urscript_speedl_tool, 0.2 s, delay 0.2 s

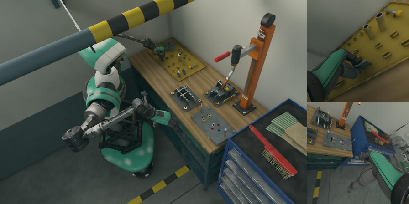R -76 939 631, 0 100 0, 100 0 -1, 96, tips 15 -12 123, 21 106 124, 4 106 125, -13 107 122, -28 104 102. L -102 1170 1504, -1 100 0, -86 -1 -51, 1, tips 15 -39 124, 24 -55 125, 6 -54 125, -9 -40 60, -21 -39 54. Base. Camera 1217, -11 76 64, 99 15 0

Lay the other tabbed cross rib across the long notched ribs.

speedl(in_tool([0.000, 0.000, 0.000, 0.00, 0.00, 0.00]), a=5) # right
rq_move(0) # right
set_thumb([0.000, 0.000, 0.000]) # right
set_index([0.000, 0.000, 0.000]) # right
set_middle([0.000, 0.000, 0.000]) # right
set_ring([0.000, 0.000, 0.000]) # right
set_little([0.000, 0.000, 0.000]) # right
speedl(in_tool([0.185, 0.030, -0.060, 0.01, 0.02, 0.49]), a=5) # left
rq_move(255) # left
set_thumb([0.000, 0.000, 0.000]) # left
set_index([0.000, 0.000, 0.000]) # left
set_middle([0.000, 0.000, 0.000]) # left
set_ring([-0.002, -0.004, -0.007]) # left
set_little([-0.002, -0.005, -0.005]) # left
set_base([0.000, 0.000, 0.00])
